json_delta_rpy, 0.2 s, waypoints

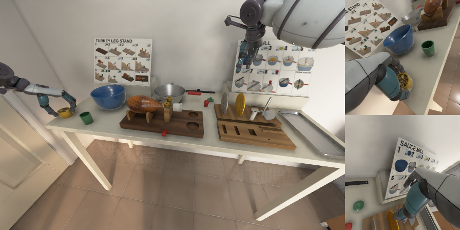R 889 -369 242, -1 -1 -100, 64 -77 0, 59, tips 21 4 153, 21 112 155, 9 54 93. L 791 603 37, 1 -1 -100, -71 70 -1, 53, tips 22 -22 153, 34 -95 155, 9 -95 155. Base. Head 0 36. Camera 264 0 397, 80 0 -59, 0 -100 0

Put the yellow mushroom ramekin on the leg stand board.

{"right": {"position": {"x": 0.1, "y": 0.0, "z": -0.1}, "thumb": {"thumb_x": 0.0, "thumb_y": 0.3, "thumb_z": 0.0}, "index": {"index_x": 0.0, "index_y": 0.2, "index_z": 0.0}, "middle": {"middle_x": 0.0, "middle_y": -0.1, "middle_z": -0.7}}, "left": {"position": {"x": 0.1, "y": 0.0, "z": 0.0}, "grip": 0.33, "thumb": {"thumb_x": -0.4, "thumb_y": -1.1, "thumb_z": -0.1}, "index": {"index_x": -0.1, "index_y": 1.7, "index_z": -0.1}, "middle": {"middle_x": 0.5, "middle_y": 0.3, "middle_z": -0.5}}, "base": {"forward": 0.1, "left": 0.0, "turn_left": 0.0}, "head": {"pan": 0.1, "tilt": 0.0}}
